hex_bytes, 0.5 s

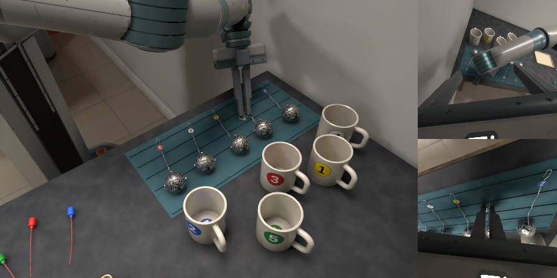R 74 577 634, 9 86 -49, 98 0 18, 9. L 12 277 825, 33 65 -69, -61 -41 -68, 128. Camera 1396, -3 74 68, 100 4 0

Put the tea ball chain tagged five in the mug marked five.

8098477FB9B588CB3EEDE800800800800800800000
